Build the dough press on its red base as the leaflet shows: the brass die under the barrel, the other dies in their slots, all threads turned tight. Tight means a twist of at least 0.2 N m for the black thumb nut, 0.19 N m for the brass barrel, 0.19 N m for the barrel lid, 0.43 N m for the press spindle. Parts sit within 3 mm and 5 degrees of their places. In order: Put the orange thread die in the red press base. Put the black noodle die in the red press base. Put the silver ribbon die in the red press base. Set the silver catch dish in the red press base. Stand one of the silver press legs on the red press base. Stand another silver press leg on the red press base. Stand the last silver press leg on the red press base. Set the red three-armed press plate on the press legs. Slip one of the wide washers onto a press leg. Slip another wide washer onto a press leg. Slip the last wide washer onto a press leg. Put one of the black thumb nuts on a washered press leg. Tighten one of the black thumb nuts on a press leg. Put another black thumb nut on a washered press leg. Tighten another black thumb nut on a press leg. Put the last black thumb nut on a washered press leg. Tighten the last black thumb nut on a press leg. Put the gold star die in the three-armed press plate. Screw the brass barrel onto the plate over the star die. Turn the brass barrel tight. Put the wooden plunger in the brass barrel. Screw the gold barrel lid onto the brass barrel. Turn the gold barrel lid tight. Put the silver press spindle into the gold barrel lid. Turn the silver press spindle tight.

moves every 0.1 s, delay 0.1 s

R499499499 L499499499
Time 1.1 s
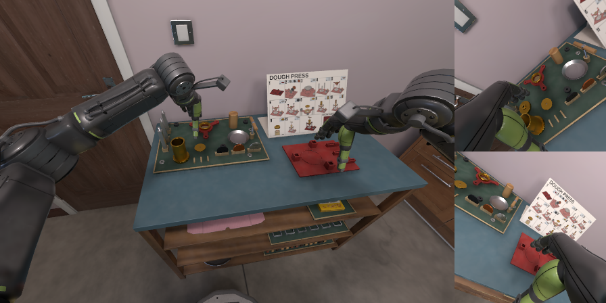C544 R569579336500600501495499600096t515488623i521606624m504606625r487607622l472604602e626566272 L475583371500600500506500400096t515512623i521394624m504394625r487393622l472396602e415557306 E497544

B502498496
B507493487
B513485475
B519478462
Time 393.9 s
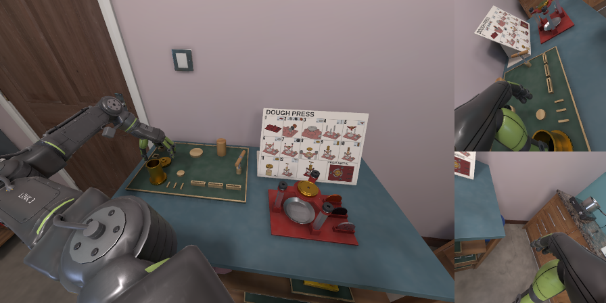C538 R626580236501600500578499563096t515488623i521606624m504606625r487607622l472604602e608568153 L433607380501600500402501480081t515501624i524405626m506405625r490460566l479461560e397565306 E551538

L478512506
L490507503
hold
L502499499501500501500
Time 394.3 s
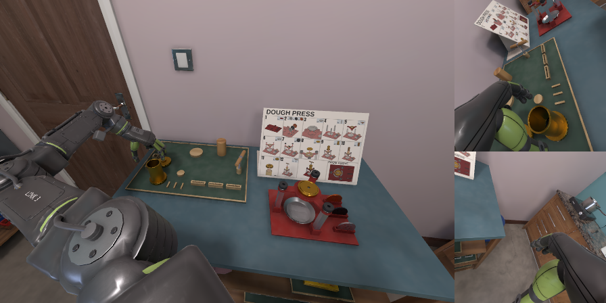C538 R626580236501600500578499563096t515488623i521606624m504606625r487607622l472604602e608568153 L424612383501600499402501480081t515501624i524405626m506405625r490460566l479461560e398567308 E551538

L501498499
L501500499t500495500i500504500m500505500
L501505500
L502511500t500495500i500504500m500505500
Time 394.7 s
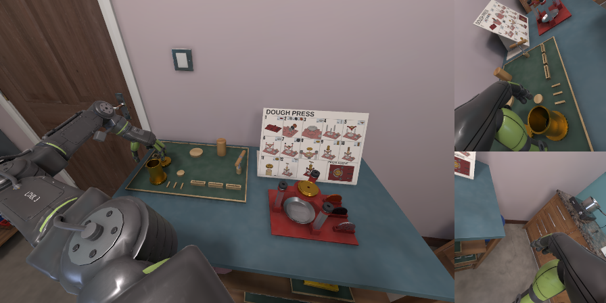C538 R626580236501600500578499563096t515488623i521606624m504606625r487607622l472604602e608568153 L424612383500600500402500480076t515499624i524407626m506408625r490460566l479461560e398567308 E551538

L502514500t500495500i500504500m500505500
L501515499t500495500i500505500m500505500
L501514499t500495500m500505500
L501512499t500496500i500505500m500505500
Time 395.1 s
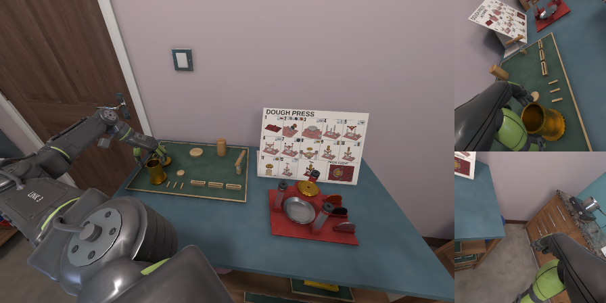C538 R626580236501600500578499563096t515488623i521606624m504606625r487607622l472604602e608568153 L425619383500600500402500480064t515493624i524413625m506414625r490460566l479461560e398568308 E551538

L501507499t500496500i500505500m500505500
Lt500496500i500505500m500505500
Lt500496500i500505500m501501500
Lt500496500i500505500m501499500
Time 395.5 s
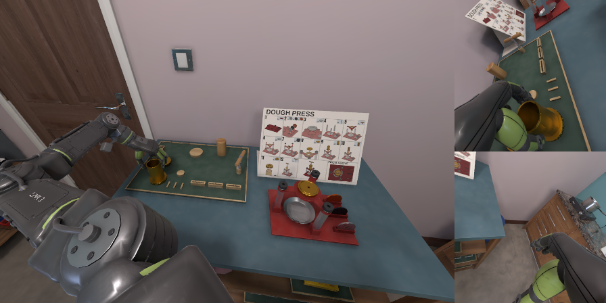C538 R626580236501600500578499563096t515488623i521606624m504606625r487607622l472604602e608568153 L425622383500600500402500480054t515488624i524418625m506419625r490460566l479461560e398569308 E551538

Lt500496500i501500500m500499500
Lt500496500i500499500
Lt500494500i499504500m500504500l500500499
Lt501486498i499510499m500508499r500500497l500500497
Lt502480496i499513498m500512497
Lr500500497l501500497
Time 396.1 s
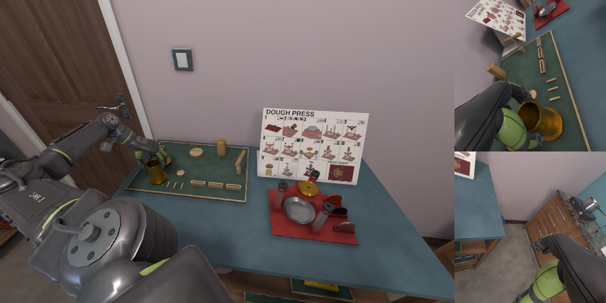C538 R626580236501600500578499563096t515488623i521606624m504606625r487607622l472604602e608568153 L425622383500600500402500480049t515484624i524420626m506419625r490460564l479461558e398569308 E551538

Lt501479496i499514498m500512498r500500497l501499498
Ll501499498
Lr500500497l500500498
Lr500500497l500500498
hold
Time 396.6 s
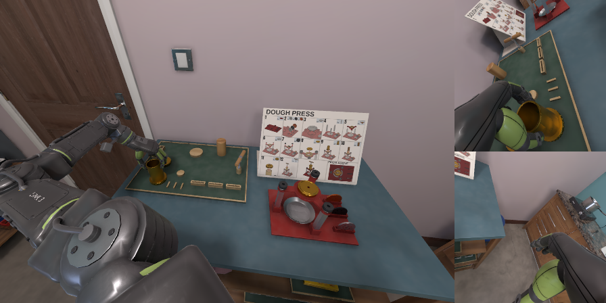C538 R626580236501600500578499563096t515488623i521606624m504606625r487607622l472604602e608568153 L425622383500600500402500480048t515484624i524421625m506420625r491460560l479460554e398569308 E551538

L501498500r500499498l500499498
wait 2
L503488499r499499499l500499499
L508478497500499500500
L522473493500493500500
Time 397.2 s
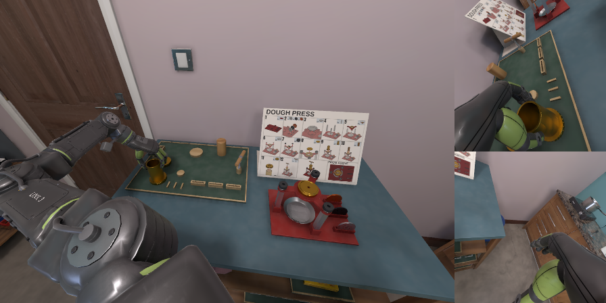C538 R626580236501600500578499563096t515488623i521606624m504606625r487607622l472604602e608568153 L425620383500600500402500479048t515484624i524421625m507420625r490459557l479459552e398569307 E551538

L534471489500487500500t502478495i498512498r500499499
L543472487501482500500
L546475486501478500500e494493485
L547477486500476499500
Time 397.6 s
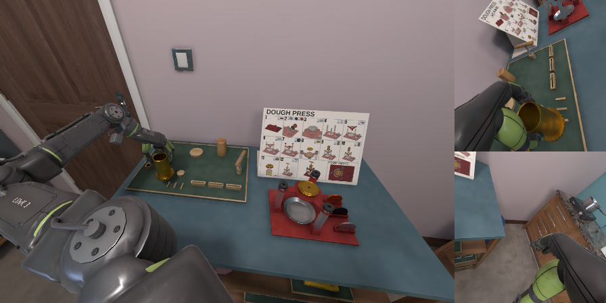C538 R626580236501600500578499563096t515488623i521606624m504606625r487607622l472604602e608568153 L438609379499600500407499462048t515484624i524421625m507420625r490458556l478458551e395566301 E551538

L547479486500474498500
L548480486500473499500e500483503
L549480486500473499500e503486512
L549481486500473499500e508487524
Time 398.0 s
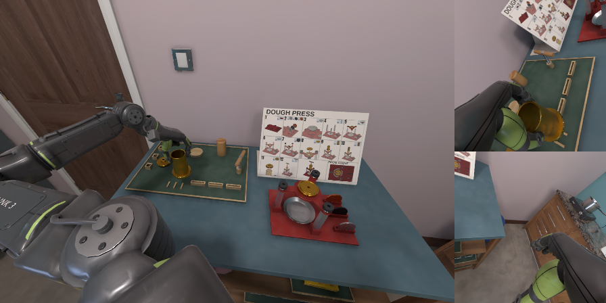C538 R626580236501600500578499563096t515488623i521606624m504606625r487607622l472604602e608568153 L458601373499600500428499430048t515484624i524421625m506420625r490458556l478458551e394559299 E551538

L547482486500472499500e514491535
L547483486500471499500e523496548
L548482486500470499500
L549482486500469499500
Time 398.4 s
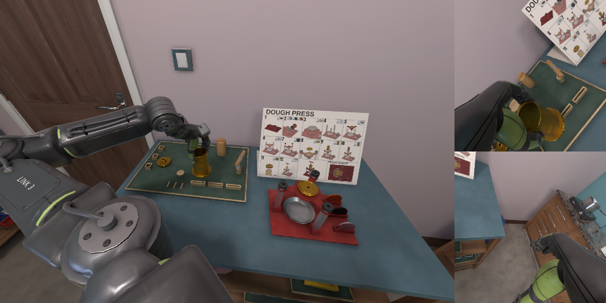C538 R626580236501600500578499563096t515488623i521606624m504606625r487607622l472604602e608568153 L479594367499600500463500407048t515484624i524421625m506420625r490458556l478458551e400556314 E551538

L547484486500470499500
L535487489500477500500
L522491493500485501500
L515493494499490500500
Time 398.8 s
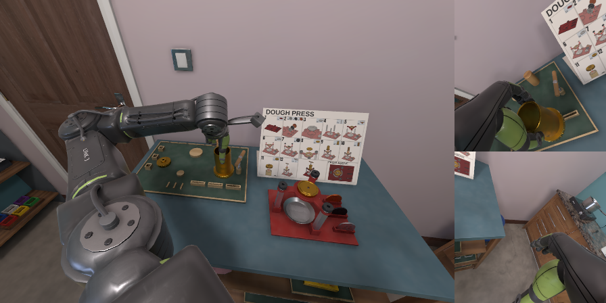C538 R626581236501600500578500563096t515488623i521606624m504606625r487607622l472604602e607568153 L497589361500600501503501400048t515484624i524421625m506420626r490458556l478458551e422555340 E551538

L514494494499491500500
Re500500499 L515494494499491500500e527489514
L516494494500491500500e524478510
L525490492500485500500e537461511
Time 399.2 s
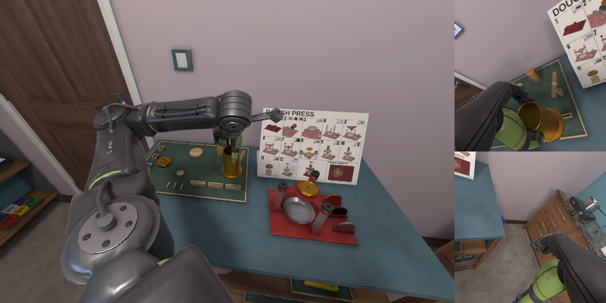C538 R626580236501600500578499563096t515488623i521606624m504606625r487607622l472604602e608568153 L505587359500600499518499402048t515484624i524421625m506421626r490458556l478458551e436553347 E551538

L537487488500477500500e559447510
L545483486501472501500e570444504
L548485485500472500500e574449493
L549486484500472500500e571455485
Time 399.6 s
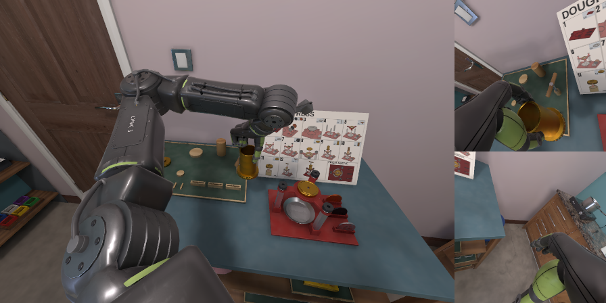C538 R626580236501600500578499563096t515488623i521606624m504606625r487607622l472604602e608568153 L519583355500600500548500412048t515484624i524421625m506420626r490458556l478458551e458533351 E551538

L547487484501473500500e568461477
L547489484501474499500e565468470
L548491485500476499500e563480468
L548494485500477499500e561491468
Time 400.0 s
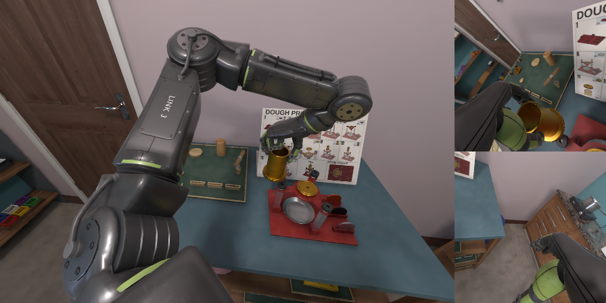C538 R625580236501600500578500563096t515488623i521606624m504606625r487607622l472604602e607568153 L540579349499600500580501440048t515484624i524421625m506420626r490458556l478458551e488516341 E551538

L547500486500478499500e558506472
L538507489500484499500e545515481
L522514493500493499500e528515490
L509511497500498499500
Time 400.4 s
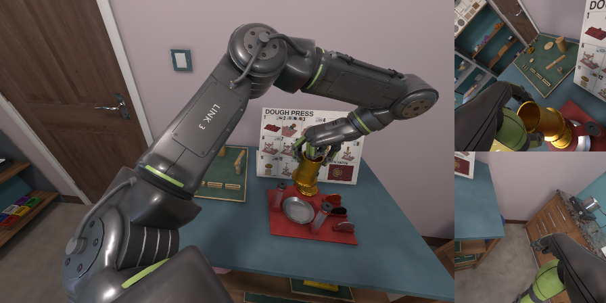C538 R625581236500600500578500563096t515488623i521606624m504606625r487607622l472604602e606568153 L561580343499600500594501467048t515485624i524421625m506421626r490458556l478458551e512517330 E551538

hold
L498498500
hold
hold
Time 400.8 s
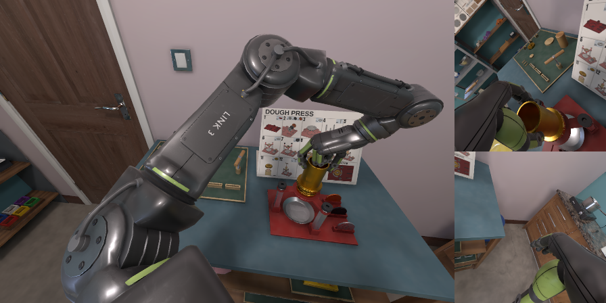C538 R625580236501600500578499563096t515488623i521606624m504606625r487607622l472604602e607568153 L564583342500600500595500469048t515485624i524421625m506421626r490458556l478458551e515519329 E551538

hold
L498497501
L496497501
Lt500478496i499512499m500511497r500499499
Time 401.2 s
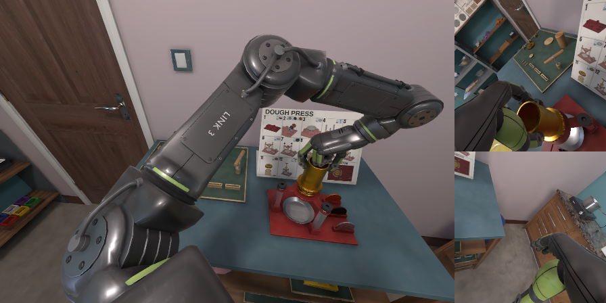C538 R625580236500600500578500563096t515488623i521606624m504606625r487607622l472604602e607568153 L564583342500600500595500469048t515485624i524421625m506421626r490458556l478458551e515520329 E551538

hold
L498498500
hold
hold
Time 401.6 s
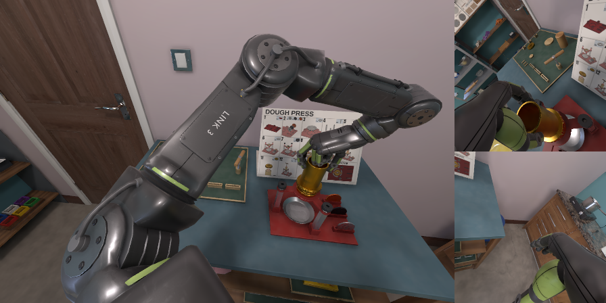C538 R625580236500600500578499563096t515488623i521606624m504606625r487607622l472604602e607568153 L563583342500600500595500469048t514485624i524422626m507421625r490457556l478458551e515519329 E551538

L499498501499500500500
L499499502
L499500501499500500500t502477496i499511498
L499501500
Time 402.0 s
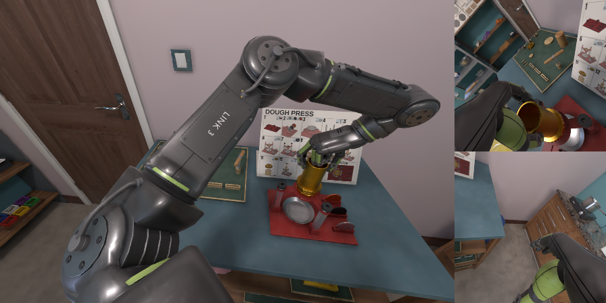C538 R625580236500600500578499563096t515488623i521606624m504606625r487607622l472604602e607568153 L564584343500600499595500469048t514485624i524422626m507421625r490457556l478458551e515520329 E551538

L498505499
L498507500500502500500
L498504500500513500500
L499499500500526499500
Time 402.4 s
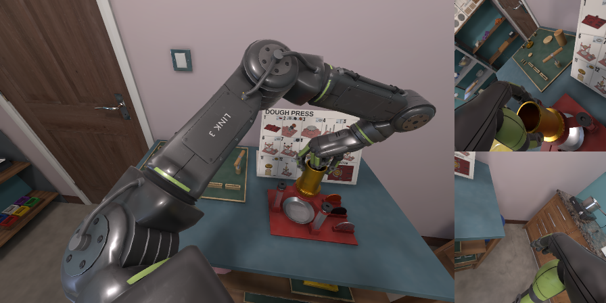C538 R625580236500600500578499563096t515488623i521606624m504606625r487607622l472604602e607568153 L564587343500600499595500468048t514485624i524422626m507421625r490457556l478458551e515521330 E551538

L499499500500539499500t504477496m499511497
L499499500500550500500e478485506
L499498500500554500500
L500498500500555500500e466490513
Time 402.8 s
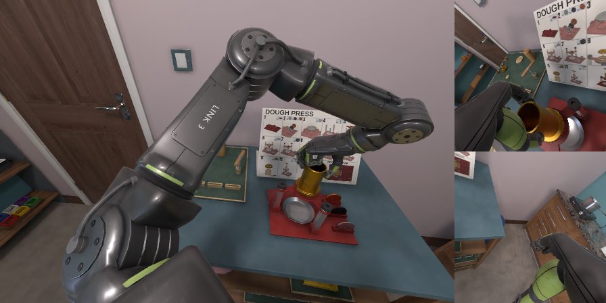C538 R625580236500600500578499563096t515488623i521606624m504606625r487607622l472604602e607568153 L564587343499600499563499422048t515485624i524422625m506421625r490457556l478458551e508516332 E551538

L500498500500555500500
L499498500500555500500e457501519
L499498500500555500500
L499498499500554500500t501477495m500510497e454513519
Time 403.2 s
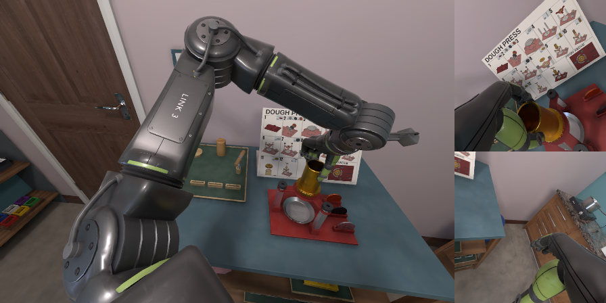C538 R625580236500600500578499563096t515488623i521606624m504606625r487607622l472604602e607568153 L564587343498600499483499401048t516485625i524422625m505421625r490457556l478458551e491514340 E551538

L499498499500552499500
L499498499500550499500e461521515
L499498499500546500500
L499498499500542500500
